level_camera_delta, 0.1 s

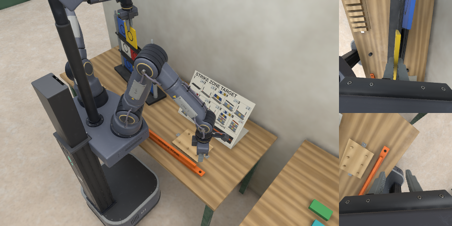R 134 957 637, -1 100 0, -9 0 -100, 46. L -246 783 1435, 0 100 -1, 81 0 59, 7. Base. Camera 1227, 0 73 68, 100 1 0

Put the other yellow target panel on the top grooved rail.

R500500500 L503500504500500500493 B500500500
